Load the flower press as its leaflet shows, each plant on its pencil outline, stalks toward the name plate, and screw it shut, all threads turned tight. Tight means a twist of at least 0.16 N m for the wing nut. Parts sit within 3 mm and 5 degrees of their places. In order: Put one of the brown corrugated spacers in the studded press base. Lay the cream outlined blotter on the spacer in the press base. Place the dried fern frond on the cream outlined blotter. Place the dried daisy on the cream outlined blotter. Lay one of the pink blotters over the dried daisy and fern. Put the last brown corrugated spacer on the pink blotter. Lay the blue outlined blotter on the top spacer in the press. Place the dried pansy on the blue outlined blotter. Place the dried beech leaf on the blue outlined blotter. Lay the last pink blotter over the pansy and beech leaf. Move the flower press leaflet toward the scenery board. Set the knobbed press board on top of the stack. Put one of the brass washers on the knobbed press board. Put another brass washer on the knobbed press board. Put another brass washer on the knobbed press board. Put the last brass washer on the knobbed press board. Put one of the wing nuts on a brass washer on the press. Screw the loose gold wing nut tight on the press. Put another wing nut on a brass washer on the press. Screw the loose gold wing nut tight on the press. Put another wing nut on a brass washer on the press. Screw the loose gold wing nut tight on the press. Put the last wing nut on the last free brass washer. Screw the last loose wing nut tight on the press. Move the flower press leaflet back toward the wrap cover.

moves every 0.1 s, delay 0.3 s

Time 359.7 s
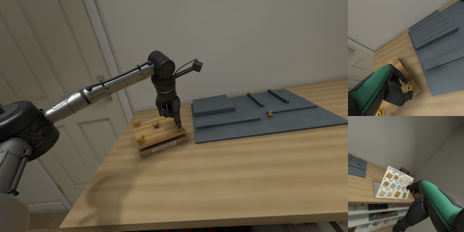C525 R610501233526591533556458571096t515488623i521606624m504606625r487607622l472604602e595533146 L486568373500598478498478402010t516471624i515435625m507456574r490460566l479461559e413528315 E539511

L502499498501563499500t497500500
L501500498501563499500
L501500498501564500500i500501501e516498509
L501500498500564500500t497500500
L501499497500564500500i500502500
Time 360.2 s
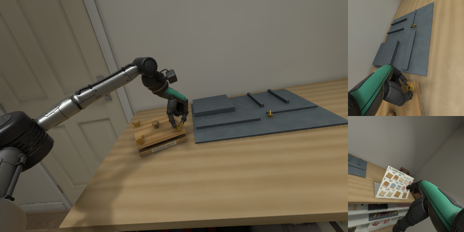C525 R610501233526591533556458571096t515488623i521606624m504606625r487607622l472604602e595533146 L486568373481598491413479456010t516471624i515435625m507456574r490460566l479461559e412531314 E539511

L500500497500564500500
L499500497500564500500e538496511
L499500497499560500500
L499499498499540500500
L500499499499518500500
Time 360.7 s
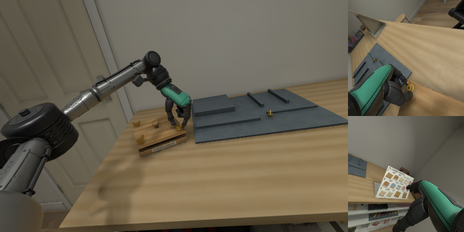C525 R609501233526591533556458571096t515488623i521606624m504606625r487607622l472604602e595533146 L486568372483598513420479556010t515471625i515436626m507456574r490460566l479461559e426530320 E539511

hold
Lt498499499
hold
hold
Lt498498499i500500499
